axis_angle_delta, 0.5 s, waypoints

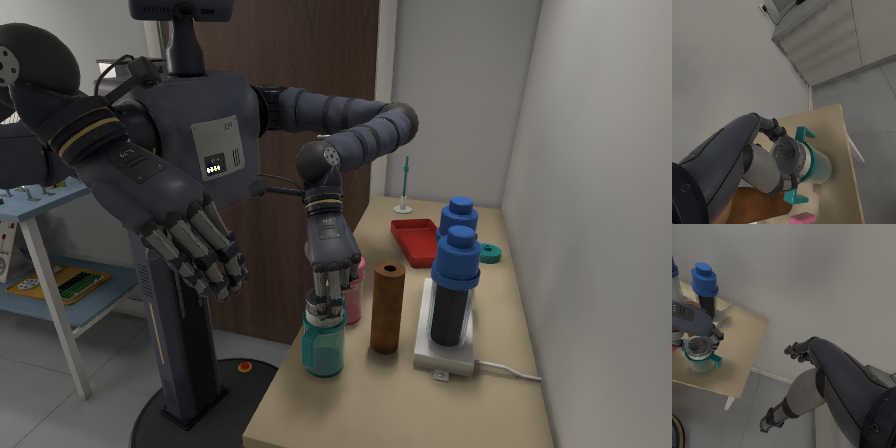R 429 -347 302, -1 17 -99, 99 10 0, 96, tips 15 -12 123, 21 106 124, 4 106 125, -13 107 122, -28 104 102. L 459 -134 136, 4 1 -100, -68 73 -2, 48, tips 15 -14 124, 24 -77 125, 6 -77 125, -10 -43 56, -22 -42 51. Base. Camera 749 -592 524, -46 78 -42, 86 51 1

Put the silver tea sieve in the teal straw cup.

right position: 0.0 0.0 0.0
left position: 0.0 0.0 -0.2; rotation: 0.44 0.90 0.02 0.1; gripper: 5.5; thumb: 0.0 0.2 0.0; index: 0.0 -0.4 0.0; middle: 0.0 -0.6 0.1; ring: 0.0 0.0 0.0; little: 0.1 0.1 0.0
base: 0.0 0.0 0.0
